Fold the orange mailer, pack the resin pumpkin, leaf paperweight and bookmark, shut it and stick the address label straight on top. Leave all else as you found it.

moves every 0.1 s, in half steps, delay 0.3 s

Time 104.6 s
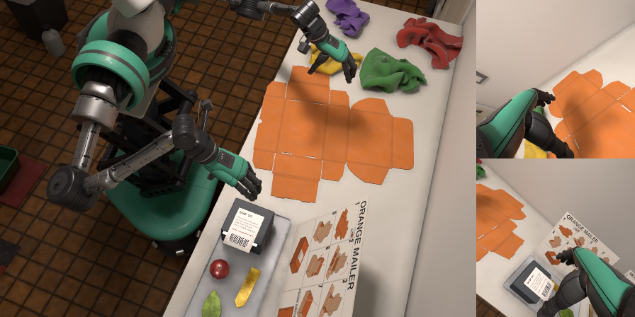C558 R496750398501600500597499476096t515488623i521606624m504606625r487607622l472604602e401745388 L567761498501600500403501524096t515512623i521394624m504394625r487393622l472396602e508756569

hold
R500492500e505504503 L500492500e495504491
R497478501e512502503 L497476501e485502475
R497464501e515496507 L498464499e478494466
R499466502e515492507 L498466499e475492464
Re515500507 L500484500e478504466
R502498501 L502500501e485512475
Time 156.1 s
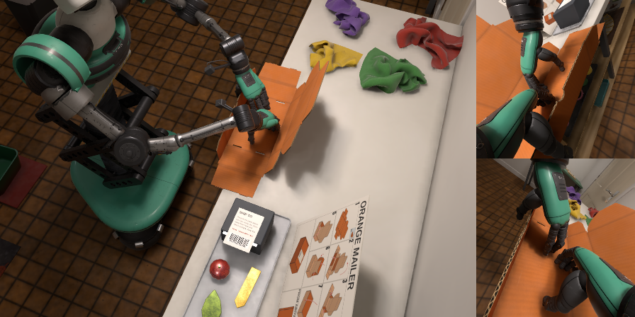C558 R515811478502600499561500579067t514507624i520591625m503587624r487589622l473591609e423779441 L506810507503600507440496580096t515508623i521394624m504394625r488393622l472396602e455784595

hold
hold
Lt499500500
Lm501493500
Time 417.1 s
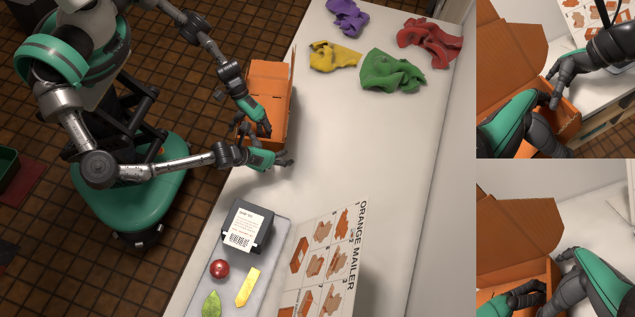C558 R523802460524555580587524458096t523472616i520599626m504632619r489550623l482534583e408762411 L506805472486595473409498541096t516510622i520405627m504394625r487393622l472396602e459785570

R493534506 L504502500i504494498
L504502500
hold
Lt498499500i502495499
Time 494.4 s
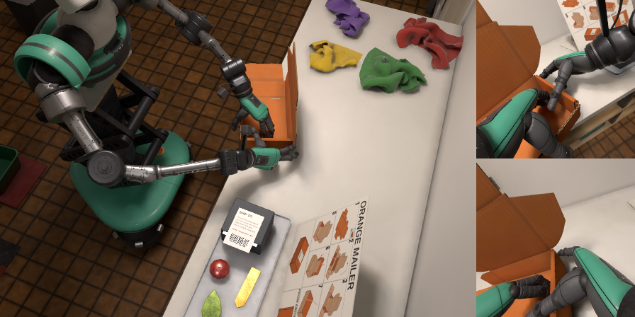C558 R525802464517550585595516471096t532478618i522616620m504632619r491531586l481533582e411767416 L508805473484595473410497543096t516509623i521395624m504394625r487393622l472396602e459785571

hold
hold
Li501499500
hold
hold
Li500499500
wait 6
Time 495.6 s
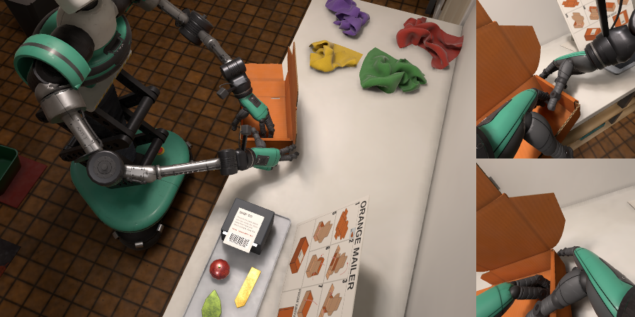C558 R525802464517550585595516471096t532478618i522616620m504632619r491531586l481533582e411767416 L508805473484595473410497543096t516509623i521396625m504394625r487393622l472396602e459785571

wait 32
R497514501499496493500
R499512502499494488500
R498510504500494487500
R498512504501492487500 L503502499
R500514504501490489500
R499516506501488494500 L505502498
R497516505500488496500 L507502499
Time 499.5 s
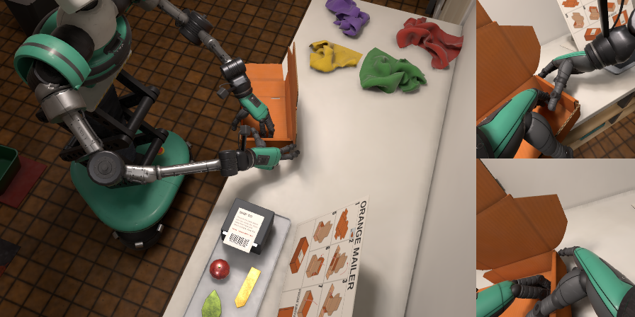C558 R525801464517550585596512474096t532478618i522616620m504632619r491531586l481533582e410768416 L508805473484595473410497543096t516509623i521396625m504394625r487393622l472396602e459785571

R497518505500488496500i500499501 L507502499
R497518505501490494500i500496502
Ri501493504
Ri502490505 Li501497499
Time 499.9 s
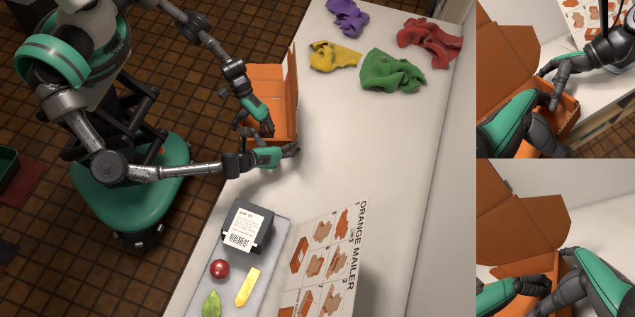C558 R525801465513549586598509481096t533478618i522618619m504632619r491531586l481533582e412770419 L508805473484595473410497543096t516509622i521396625m504394625r487393622l472396602e459785571

Ri503488506
hold
Ri499488505 Lt498499501i501497499
Ri498485506 Li501496499
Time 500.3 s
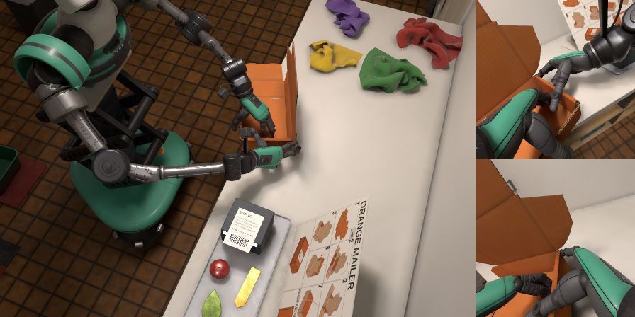C558 R526801465511549586598508483096t534477618i521617619m504632619r491531586l481533582e413770420 L508805473484595473410497543096t516509622i520396625m504394625r487393622l472396602e459785571

Ri499485506
Ri500486505 Li502496499
Rt487504503 Lt498496501
Ri501488505 Lt498497500i502495498
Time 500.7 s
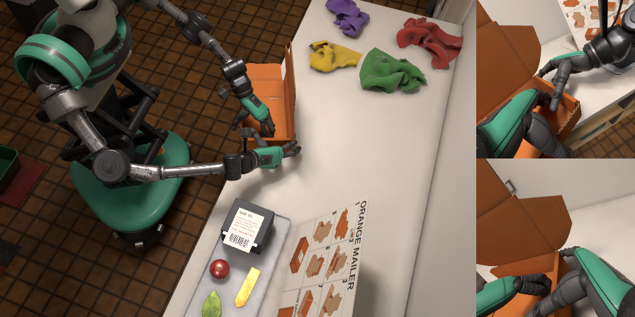C558 R526801465511549586598508483096t534477617i521615620m504632619r491531586l481533582e413770420 L508805473484595473410497543096t516511623i520395625m504394625r487393622l472396602e459785571

Rt487506504
hold
Lt498498501i503495498
hold
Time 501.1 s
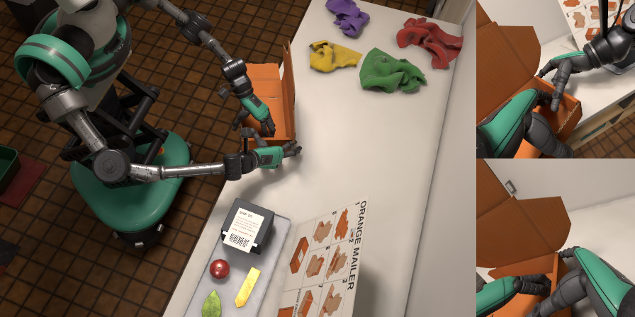C558 R526801465511549586598507483096t533475617i521613621m504632619r491531586l481533582e413770420 L509805473484595473410497543096t516509623i520396625m504394625r487393622l472396602e459784571

Li503494498
Lt497498500i503495499
hold
Li503495498
L504500497
hold
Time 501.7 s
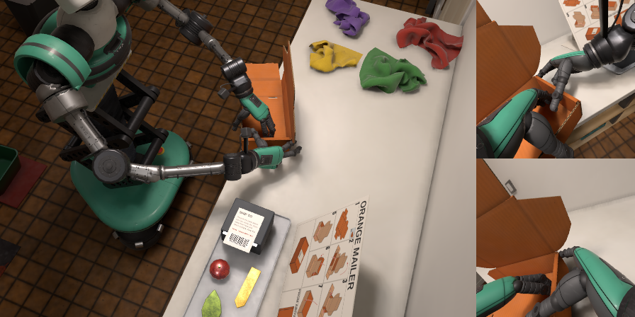C558 R526801465511549586598508483096t533477618i521612622m504632619r491531586l481533582e413770420 L509805473484595473410497543096t516509623i521395624m504394625r487393622l472396602e459784571

Li503496498
Li503498499
Li503501500
Li503503502
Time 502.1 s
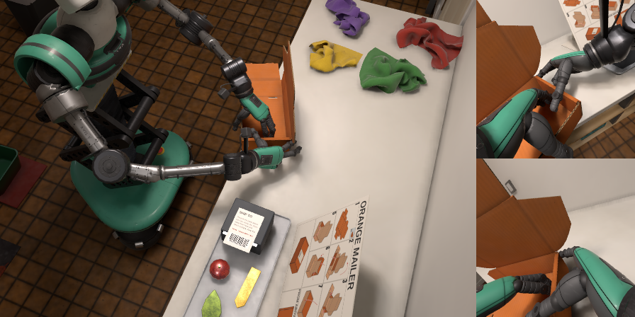C558 R526801465511549586598508483096t533477618i521612622m504632619r491531586l481533582e413770420 L509805473484595473409497542096t515508623i521395624m504394625r487393622l472396602e459784571

Li502505502
Li502506502
Li502504501
R492520503 L503502499i501503501
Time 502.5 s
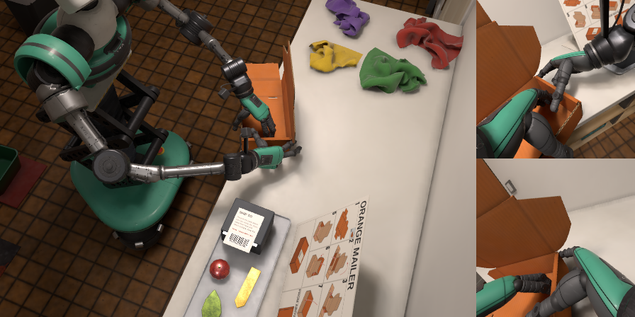C558 R526801465511549586598508483096t533477618i521612622m504632619r491531586l481533582e413770420 L509805473484595473409497542096t516509623i521396624m504394625r487393622l472396602e459784571

R492524503 Li501503501
R491528505
R491532505e497510505 Li500501500
R491536505
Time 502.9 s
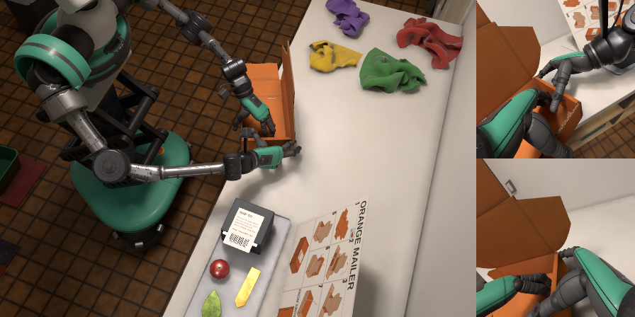C558 R526801465511549586598508483096t534477618i522612622m504632619r491531586l481533582e413770420 L509805473484595473410497543096t515509623i522402626m504394625r487393622l472396602e459784571

R491538505
Li499493499
R492536507 Lt499499500i499491498
Li499491498
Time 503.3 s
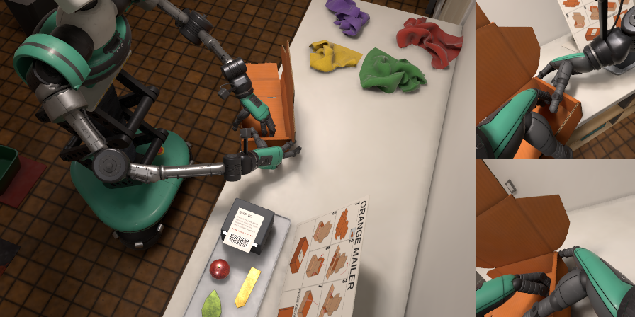C558 R526802465511549587598508483096t538476617i523612622m504632619r491531586l481533582e413770420 L509805473484595473410497543095t515509623i522404626m504394625r487393622l472396602e459784571

Li501493498
Li501493498
Li502493498
Lt499499500
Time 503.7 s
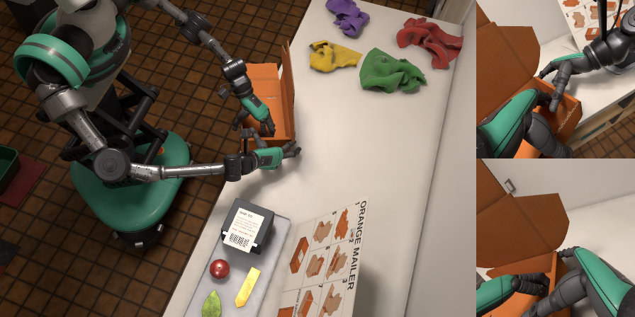C558 R526802465511549586598508483096t539475616i523611622m504632619r491531586l481533582e413770420 L509805473484595473410497543096t515508623i520398625m504394625r487393622l472396602e459784571

Li502494498
Li502494498
Lt499500500i503494498
hold
Li503493497
hold
Lt500499500
Li504493497
Lt499499500
hold
L499500497
L496502498i504492497
L495502497
L495502497
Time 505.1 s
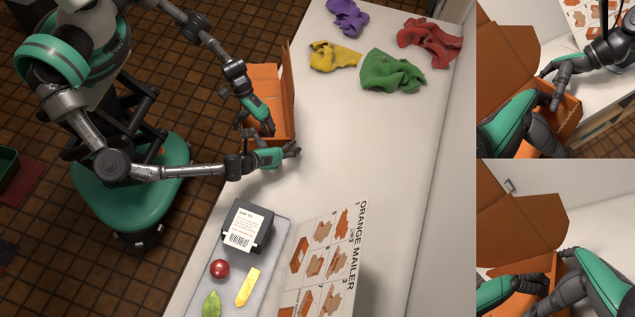C558 R526802465511549586598508483096t539475616i523611622m504632619r491531586l481533582e414770420 L509805473484595474410497542096t516509623i521395624m504394625r487393622l472396602e459784571

hold
Lt498499500i504498499
Li504499500
Li504500500
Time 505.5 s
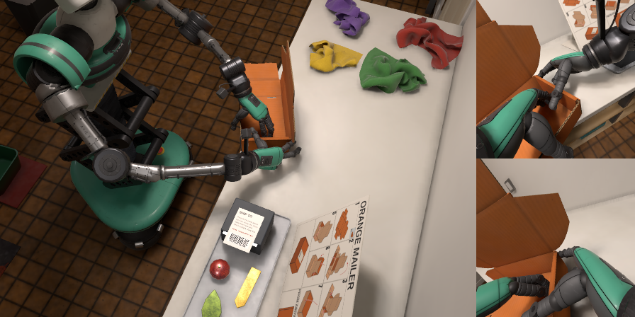C558 R526802465511549586598508483096t539475616i523611622m504632619r491531586l481533582e413770420 L507805474484595474409497542096t516508623i521391623m504394625r487393622l472396602e459785571

Li504501500
Li504502501
L500502496i504502501
Li504502501
Li504503501
hold
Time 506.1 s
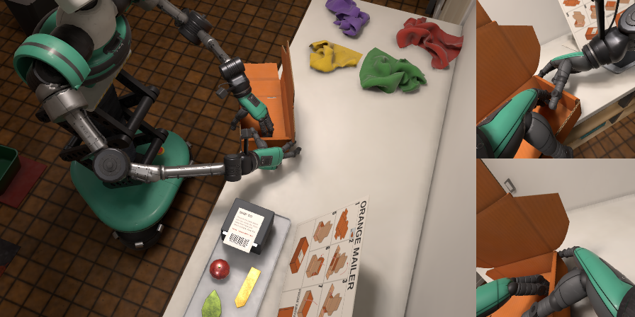C558 R526802465511549586598508483096t539475616i523611622m504632619r491531586l481533582e413770420 L507805474484595473409497542096t516508623i521391623m504394625r487393622l472396602e459785571

hold
Li503502501
Li502504501
Li502505501
Li501505501
Li501503501
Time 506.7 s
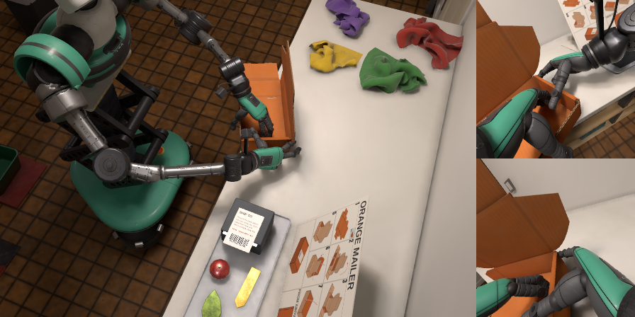C558 R526802465511549586598508483096t539475616i523611622m504632619r491531586l481533582e413770420 L507805474485595473409497542096t515508622i522395624m504394625r487393622l472396602e459785572

Li500503501
Li500503501
Li499502501
Li498495499
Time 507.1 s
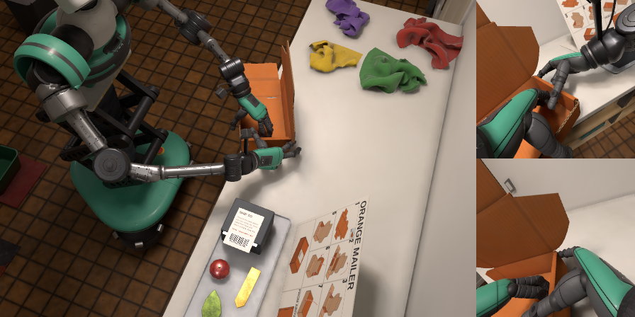C558 R526802465511549586598508483096t539475616i523611622m504632619r491531586l481533582e413770420 L507805473484595473410497543096t515508622i523400625m504394625r487393622l472396602e459785572

Li498492498
Li499493498
hold
Lt500500501i501497499
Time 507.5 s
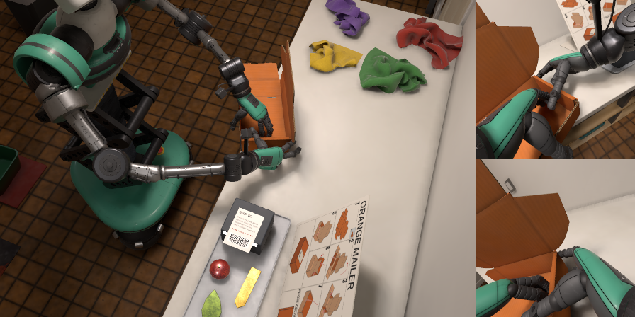C558 R526802465511549586598508483096t539475616i523611622m504632619r491531586l481533582e413770420 L507805473484595473410497543096t515508622i521399626m504394625r487393622l472396602e459785572

hold
Lt500499500
hold
hold
Li501497499
hold
hold
hold
hold
Li502497499
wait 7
Li502496498
hold
hold
hold
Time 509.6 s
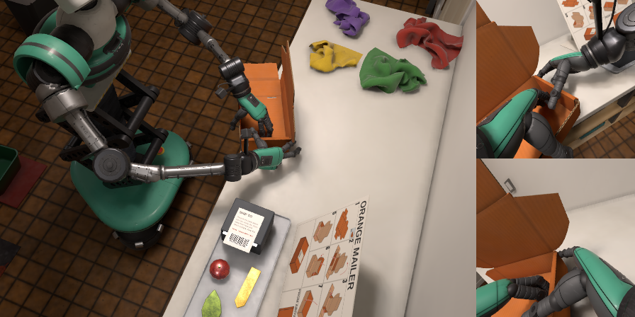C558 R526802465511549586598508483096t539475616i523611622m504632619r491531586l481533582e414770420 L507805474484595473410497543096t516508622i521395624m504394625r487393622l472396602e459785572

hold
hold
Li502495498
hold
Li502494498
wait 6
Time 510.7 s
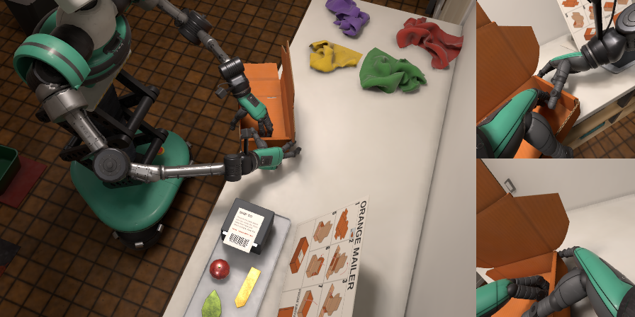C558 R526802465511549586598508483096t539475616i523611622m504632619r491531586l481533582e414770420 L507805474484595473410497543096t515508622i521394624m504394625r487393622l472396602e459785572

hold
hold
hold
Lt499499500
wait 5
Lt498500500
hold
hold
hold
Li502495498
Rr499503507
Rr499505509 Lt499499500
Rr499504508
Rr500503506
Rr500501505
Rr500501505
Rr500501505
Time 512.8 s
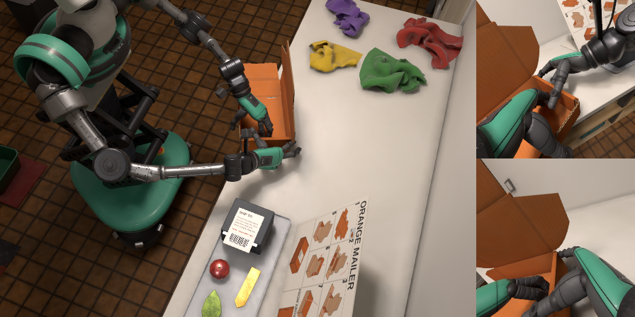C558 R526802465511549586598508483096t539475616i523611622m504632619r490536596l482534583e414770420 L507805474484595473410497543096t515508622i521394624m504394625r487393622l472396602e459785572

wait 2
Rr499502505
hold
Rr500503505 Lt500500501
Rr500504506
Rr500505506 Lt500499500
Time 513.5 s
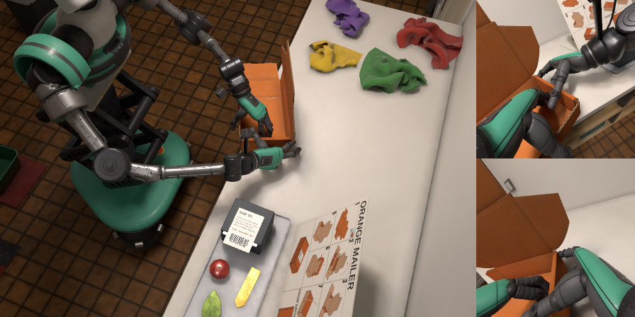C558 R526802465511549586598508483096t539475616i523611622m504632619r490537603l482534583e414770420 L507805474484595473410497543096t515508622i521394624m504394625r487393622l472396602e459785572

Rr498507507
Li503495498
Lt499499500
hold
